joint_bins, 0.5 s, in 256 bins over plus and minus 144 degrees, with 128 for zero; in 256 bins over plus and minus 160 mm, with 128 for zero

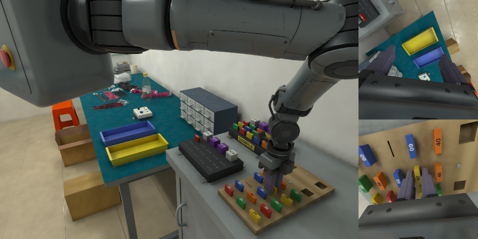R joints 83 70 -122 99 -52 -8 -128, 374 -450 43, 0 0 -100, 91 -42 0, 18. L joints 149 41 -122 139 -65 36 -151, 320 184 415, 0 0 -100, -42 91 0, 94. Torso joints 726. Base. Camera -226 -577 550, 69 57 -44, 62 -78 -3

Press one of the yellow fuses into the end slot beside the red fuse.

128 128 128 128 128 128 128 49 128 128 128 128 128 129 128 255 125 128 128 128
